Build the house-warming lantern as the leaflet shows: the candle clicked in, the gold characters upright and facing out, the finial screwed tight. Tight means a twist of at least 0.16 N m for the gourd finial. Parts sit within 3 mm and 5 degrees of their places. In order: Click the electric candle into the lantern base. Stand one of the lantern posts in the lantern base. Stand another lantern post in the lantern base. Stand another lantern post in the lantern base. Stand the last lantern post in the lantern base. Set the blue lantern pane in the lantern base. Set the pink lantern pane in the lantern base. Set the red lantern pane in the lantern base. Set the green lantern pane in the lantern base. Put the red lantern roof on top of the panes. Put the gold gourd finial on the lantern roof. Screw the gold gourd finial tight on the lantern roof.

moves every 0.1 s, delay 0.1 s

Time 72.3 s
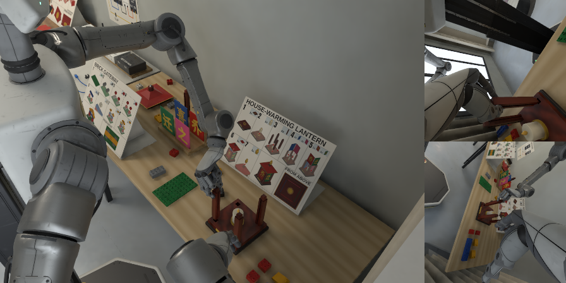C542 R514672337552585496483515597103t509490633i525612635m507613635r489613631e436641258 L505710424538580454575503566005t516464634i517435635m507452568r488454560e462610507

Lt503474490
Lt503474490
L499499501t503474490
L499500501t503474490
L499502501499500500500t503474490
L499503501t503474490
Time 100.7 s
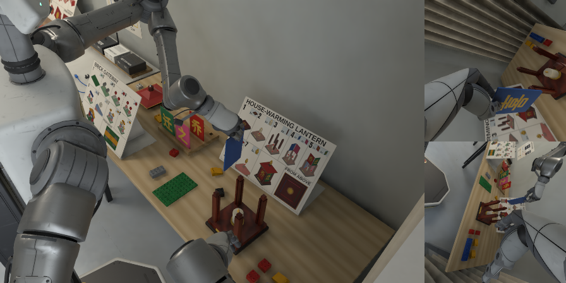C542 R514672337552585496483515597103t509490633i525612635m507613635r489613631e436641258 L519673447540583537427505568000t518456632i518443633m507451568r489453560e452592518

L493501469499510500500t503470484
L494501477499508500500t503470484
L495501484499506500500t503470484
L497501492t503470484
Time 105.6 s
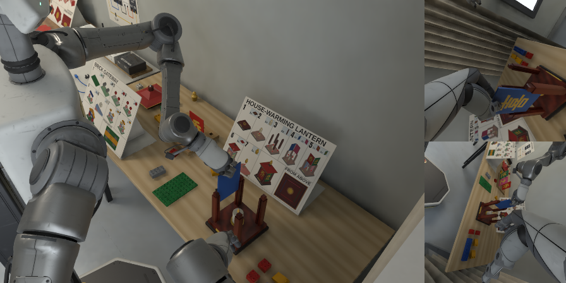C542 R514672337552585496483515597103t509490633i525612635m507613635r489613631e436641258 L515697432548580536436505577000t518456632i519443633m507451568r489453560e459617510

L498535501t502470484e496529497
L498530500t502470484e498523495
L499523500t502470484
L498517500t502470484
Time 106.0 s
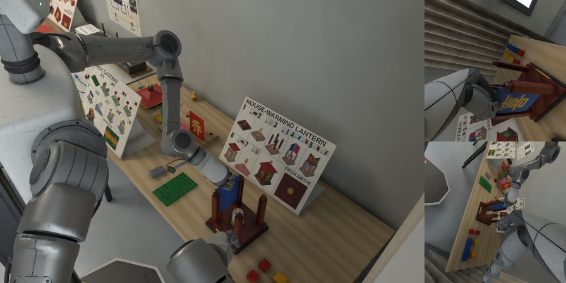C542 R514672337552585496483515597103t509490633i525612635m507613635r489613631e436641258 L515710432548580536436505577000t518456632i519443633m507451568r489453560e458626508

L498512500t502470484
L498508500t502470484
Lt502470484
Lt502470484
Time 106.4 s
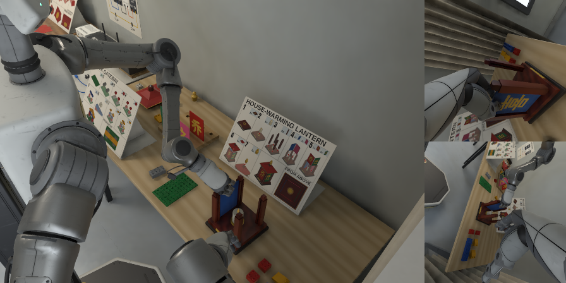C542 R514672337552585496483515597103t509490633i525612635m507613635r489613631e436641258 L515716432549580535436505577000t518456632i519443633m507451568r489453560e457632507

L499500501t502470484
Lt502470484
Lt501484493i503517492
Lt500501500i500501500
L499495501i500499500
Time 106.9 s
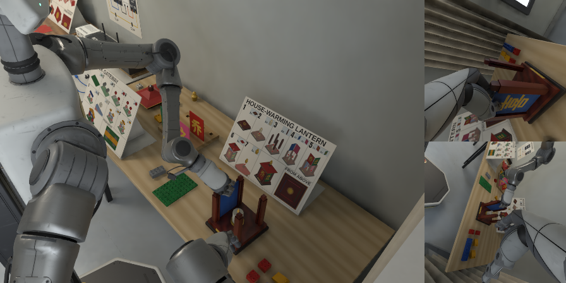C542 R514672337552585496483515597103t509490633i525612635m507613635r489613631e436641258 L515716432549580535436505577000t517457632i518442633m507451568r489453560e457632508

L499486501
L498477502500499500500t500499500i500499500e504480503
L497471505500496500500t500500499e505476503
L493472513500490500500t499503500i500497500e501481506
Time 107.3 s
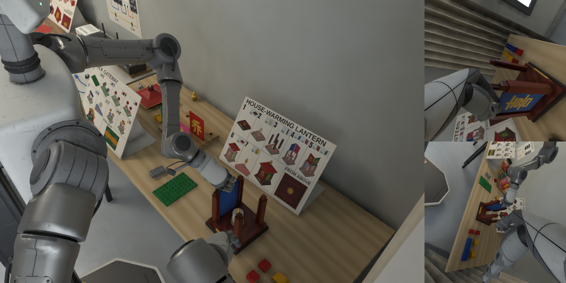C542 R514672337552585496483515597103t509490633i525612635m507613635r489613631e436641258 L515710433548580536435505576000t517458632i518441633m507451568r489453560e457628509

L487476525500485501500t498509501i499491501m500499503r500502504e495486511
L483480535500482501500t498510502i499490501m500500505r500501505e489489517
L480485540501481501500i499492502m500503507r500501506e486494518
L479489542501480501500t499505501i499496501m500502507r500501506e485497517
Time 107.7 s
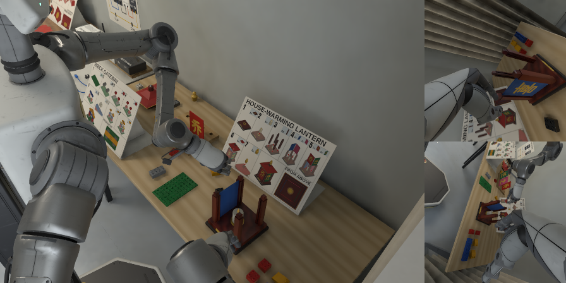C542 R514672337552585496483515597103t509490633i525612635m507613635r489613631e436641258 L510701444538581545420504560009t516467633i517432634m507451572r489454564e455621514

L479492542501480500500i499498501m500499504r500501505e484499517
L480494542501479500500i499499500m500499504r500502504e483501517
L480495543501479501500e482500517
L479497543500480501500e480500517
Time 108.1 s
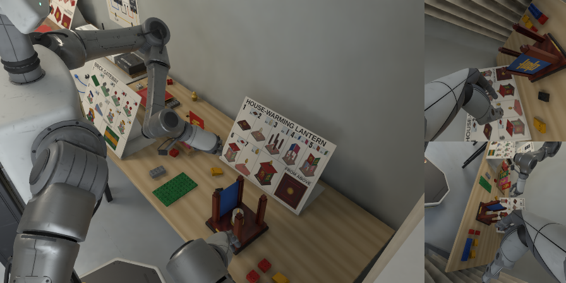C542 R514672337552585496483515597103t509490633i525612635m507613635r489613631e436641258 L501697462523581554407504535013t515470634i516429635m507452578r489456570e447620522

L479498544501480501500m499500502r500500501e479501517
L479499545501480501500e479501515
L479501544501480501500e478500516
L480501544500480500500e477500515
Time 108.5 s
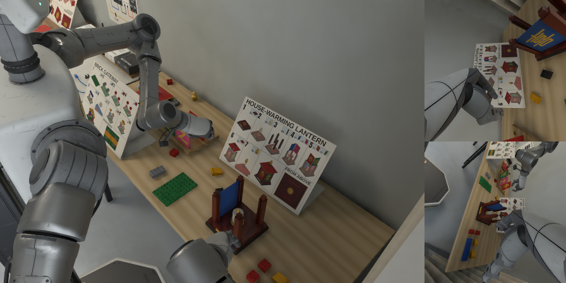C542 R514672337552585496483515597103t509490633i525612635m507613635r489613631e436641258 L491697483504581558400502504013t515470634i516428635m506453580r489456571e435620531

L480502544500480500500e476500515
L479504545500480501500e475500514
L479505544500480501500e476501512
L480506544501480501500e477499512
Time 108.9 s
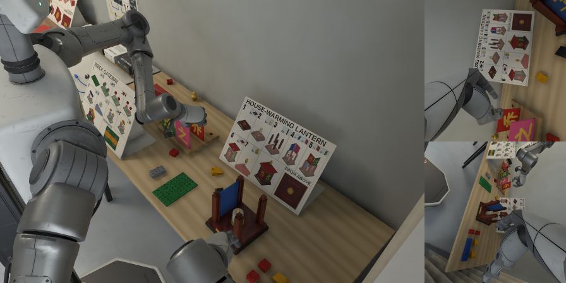C542 R514672337552585496483515597103t509490633i525612635m507613635r489613631e436641258 L482699501487582556403501476013t515470634i516428635m506453580r489456571e425620537

L480508544500480501500e479500509
L480510543500480500500e478501509
L481513540500482500500e481502507
L484514534500484500500e484505505
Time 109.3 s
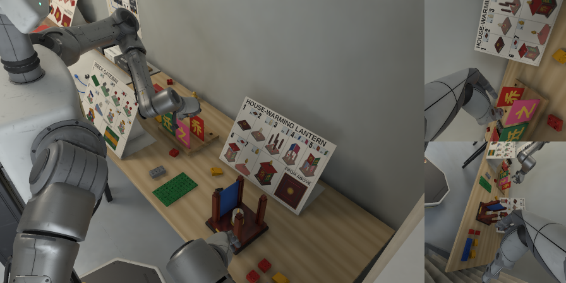C542 R514672337552585496483515597103t509490633i525612635m507613635r489613631e436641258 L474703519471582550414500450013t515470634i516428635m506453580r489456571e415620541

L487516527500486500500e490508502
L491516519500489500500
L495515511500492500500
L498511505500495500500
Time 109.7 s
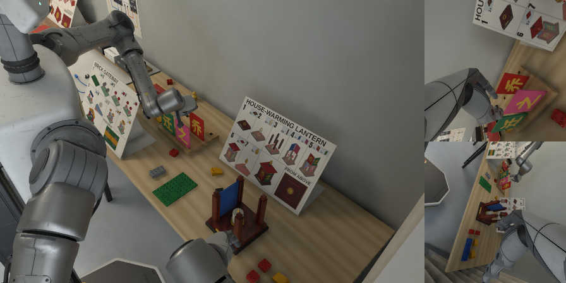C542 R514672337552585496483515597103t509490633i525612635m507613635r489613631e436641258 L470709527463582544423500436013t515470634i516428635m506453580r489456571e412622542

L498505501
hold
hold
hold
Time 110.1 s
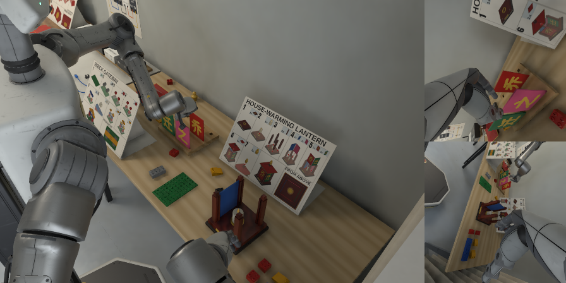C542 R514672337552585496483515597103t509490633i525612635m507613635r489613631e436641258 L469711527462582543425500434013t515470634i516428635m506453580r489456571e412624542

L499511500501500500500
L499522500
L499523499
L499517500i500501500
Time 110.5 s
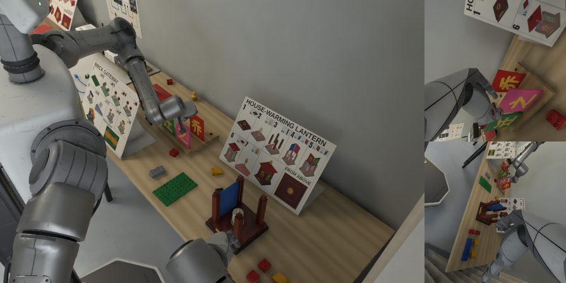C542 R514672337552585496483515597103t509490633i525612635m507613635r489613631e436641258 L469718527462581543425500434013t515470634i516428635m506453580r489456571e413630540

L499513500t500496500i500505500e504506497
L499510500
L499506500
Lt500500501i500501500
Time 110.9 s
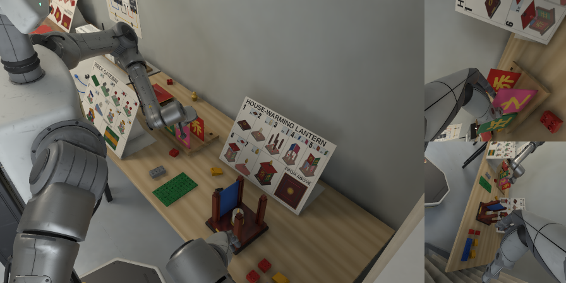C542 R514672337552585496483515597103t509490633i525612635m507613635r489613631e436641258 L469723527462582544425500434008t516467634i517433635m506453580r489456571e415632539

Lt500495499i501507498m500500499r500500499
Lt500501500i500501500m500501500r500501500
Lt500497500i500504500r500501500
Lt500498501i500501501m500500501r500500501
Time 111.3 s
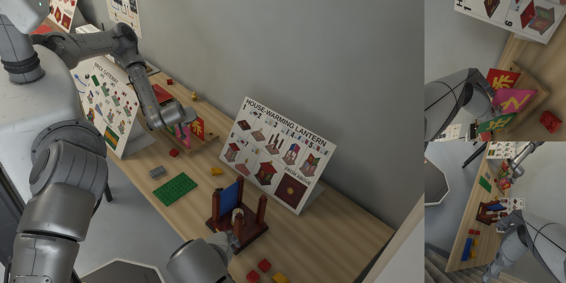C542 R514672337552585496483515597103t509490633i525612635m507613635r489613631e436641258 L469723527462582544425500434005t516466634i517436635m506453580r489457571e414632539

Li500504500
Lt501495500i501504500
L499499500t501495500i501504500
Lt501495500i501504500
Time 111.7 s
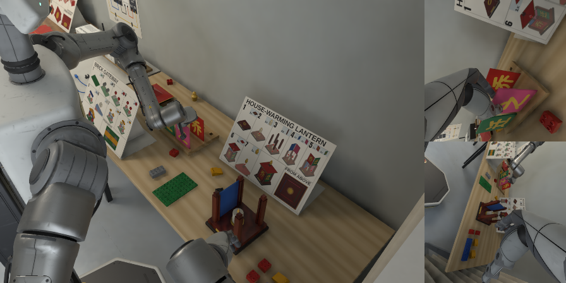C542 R514672337552585496483515597103t509490633i525612635m507613635r489613631e436641258 L469723527462582544425500434000t517461634i518440635m506453581r489457572e414632539

Lt501495500i500504500
Lt500498499i500502499
Lt502483493i503516493m500500498r500500498
Lt504469485i506530484m500500496r500500497
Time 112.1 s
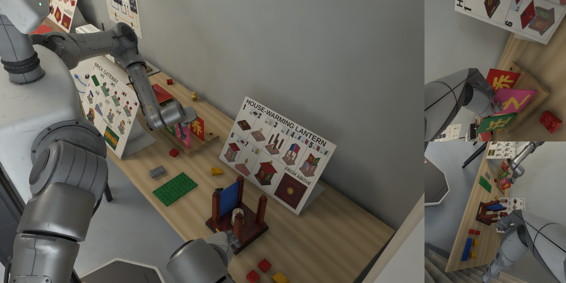C542 R514672337552585496483515597103t509490633i525612635m507613635r489613631e436641258 L469723527462582544425500434000t517458634i518442635m506453580r489457572e414632539

Lt505461478i508537476r500500497
Lt505462479m500500497r500500497
Lt505463479m500500497r500500497
Lt505463479i508536477m500500497r500500497
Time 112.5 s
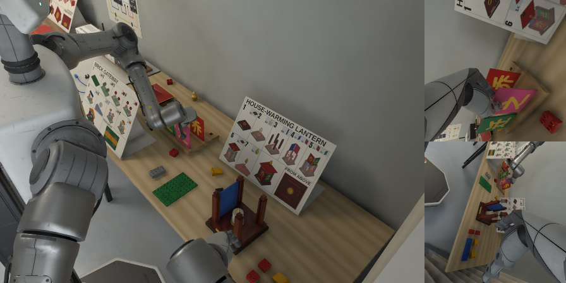C542 R514672337552585496483515597103t509490633i525612635m507613635r489613631e436641258 L469723527462582544425500434000t517457634i518443635m506453576r489457568e414632539

Lt505463479m500500497r500500497
Lt505463479m500500497r500499497
L499498500t505463479m500500497r500499497
L499489500t504463479m500500497r500499497
L499479500t504463479m500500497r500499497
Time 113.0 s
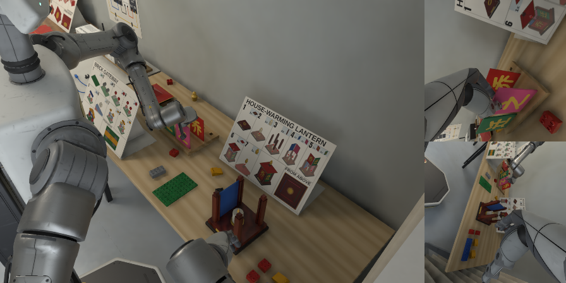C542 R514672337552585496483515597103t509490633i525612635m507613635r489613631e436641258 L469722527462582544425500434000t517456633i518443635m507453572r489456563e414631539

L499469500t504463479m500500497
L499462500t504463480m500499498r500499499e497475507
L499455500t504463480m500499498r500498499e497471507
L499450500t504463480e494468508
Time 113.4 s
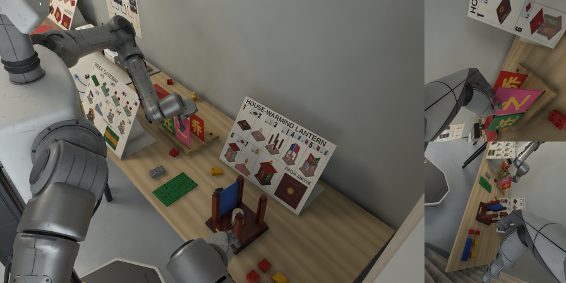C542 R514672337552585496483515597103t509490633i525612635m507613635r489613631e436641258 L469711527462582544425500434000t517456633i518443635m507452569r489455561e413625541

L499448500500500500500t504463479e493467507
L500451499500502500500t504463479e494469505
L505463497500508500500t504463480
L510476494500514501500t504463480
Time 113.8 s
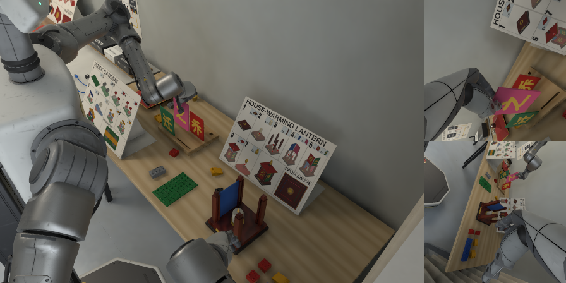C542 R514672337552585496483515597103t509490633i525612635m507613635r489613631e436641258 L470689527464582544423501436000t517456633i518443635m507451568r489453560e409609545

L516483493500517500500t504463480
L521486491500519499500t504463480
L522489490500520499500t504463480
L522491489500520499500t504463480i508537477e501490501
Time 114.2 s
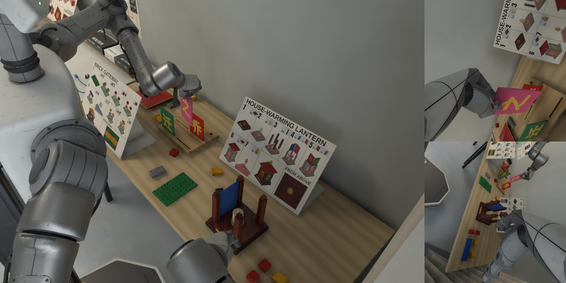C542 R514672337552585496483515597103t509490633i525612635m507613635r489613631e436641258 L477682524475582551411501455000t517456634i518443635m507451568r489453560e408606545

L523492489499520499500t504463480e501490499
L523493489499520499500t504463480e500491500
L523494488499520499500t504463479
L523495488499520499500t504463479
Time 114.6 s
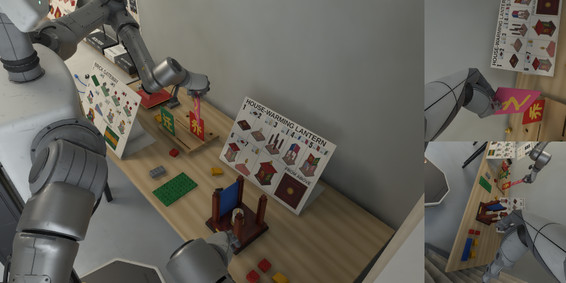C542 R514672337552585496483515597103t509490633i525612635m507613635r489613631e436641258 L489679519493582557401501486000t517456633i518443635m507451568r489453560e409601545

L523495488499520499500t504463479i508537476
L522495487499520499500t504463480
L521495486499520499500t504464480
L521495485499521499500t504463480
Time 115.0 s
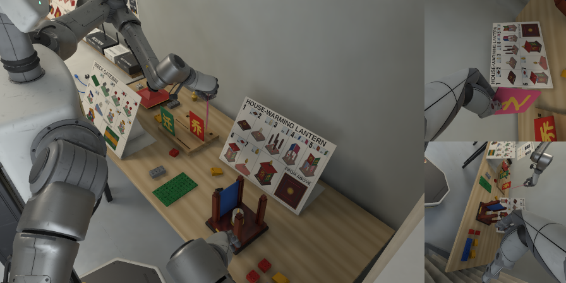C542 R514672337552585496483515597103t509490633i525612635m507613635r489613631e436641258 L500677514509582556401501514000t517456633i518443635m507451568r489453560e410600544

L521496485498521499500t504463480e504492498
L521496484498520500500t504463480e506492498
L520496483499520500500t504463480e506497498
L519496482499520499500t504464480e508496497
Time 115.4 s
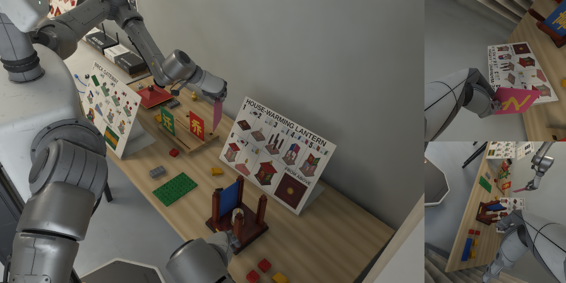C542 R514672337552585496483515597103t509490633i525612635m507613635r489613631e436641258 L508676508523583551408501539000t517456633i518443635m507451568r489453560e412597544

L519496482498520499500t504464480e510495496
L518496481498521500500t503464480
L516498480498521500500t503463480
L516497479499520500500t503463480
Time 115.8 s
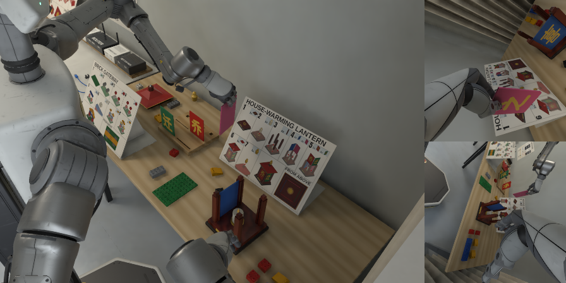C542 R514672337552585496483515597103t509490633i525612635m507613635r489613631e436641258 L518674498538584540426502567000t517456633i518443635m507451568r489453560e417594542

L515498478499520500500t503464480
L514497477499520500500t503464480
L513498477499520500500t503464480
L512497477499520500500t503464480
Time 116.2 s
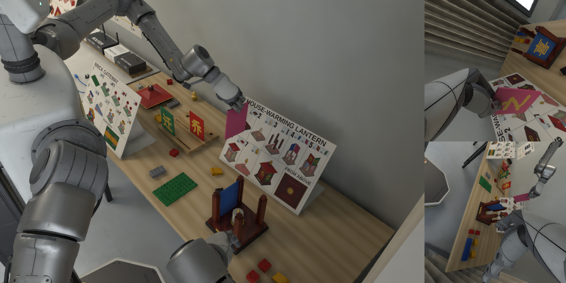C542 R514672337552585496483515597103t509490633i525612635m507613635r489613631e436641258 L526674488548584526448503586000t517456633i518443635m507451568r489453560e425590538

L511498477499520500500t503464480
L509498476499520501500t503464480
L508498475499520501500t503464480
L508498474499519501500t503464480
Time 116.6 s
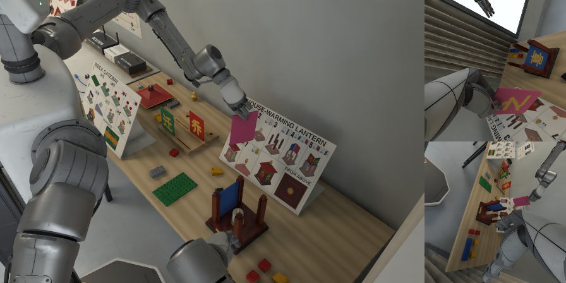C542 R514672337552585496483515597103t509490633i525612635m507613635r489613631e436641258 L530673479552584513472503596000t517456633i518443635m507451568r489453560e433586533

L507498474499519501500t503464480
L506498474499520500500t503464480
L504499474499520500500t503464480
L504499474500520501500t503464480
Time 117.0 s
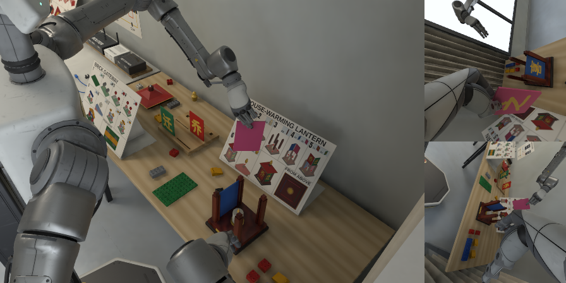C542 R514672337552585496483515597103t509490633i525612635m507613635r489613631e436641258 L534673465553585494504504600000t517456633i518443635m507451568r489453560e446583522

L503499474500520501500t503464480
L503499473500520501500t503464480
L502499473500519501500t503464480
L501499473500519501500t503464480
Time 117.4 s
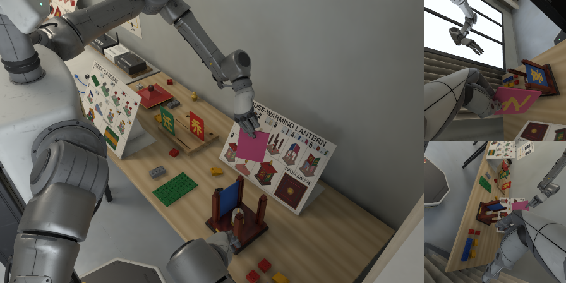C542 R514672337552585496483515597103t509490633i525612635m507613635r489613631e436641258 L536673455549585481529504595000t517456633i518443635m507451568r489453560e454583514

L501500473499520501500t503464480
L500500473499520501500t503464480
L500500473500519501500t503464480
L500500473500519500500t503464480
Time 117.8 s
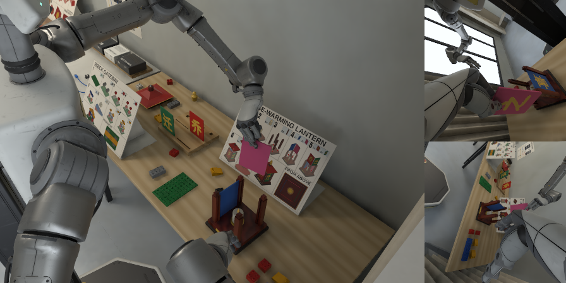C542 R514672337552585496483515597103t509490633i525612635m507613635r489613631e436641258 L537673443540586467555506583000t517456633i518443635m507451568r489453560e463586503

L499500476500517500500t503464480
L499501480500514500500t503464480i508538476
L499501486500510500500t503464480
L499501490500507500500t503464480
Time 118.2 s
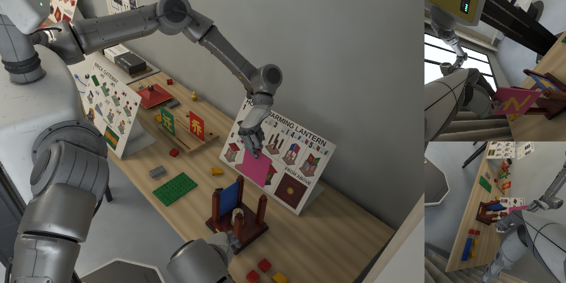C542 R514672337552585496483515597103t509490633i525612635m507613635r489613631e436641258 L537674432530586459574506567000t517456633i518443635m507451568r489453560e470590491

Lt503464480
Lt502464480
Lt502464480
L498499500500500500500t502464480
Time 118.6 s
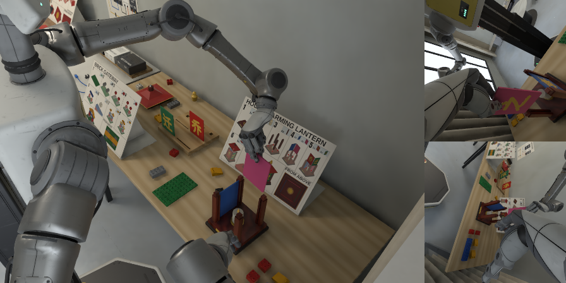C542 R514672337552585496483515597103t509490633i525612635m507613635r489613631e436641258 L537674429528586457578506562000t517456633i518443635m507451568r489453560e472592488

L498499500t502464480
Lt502464480
Lt502464480i508538475
L498500500t502464480
L497501500501500501500t502464480
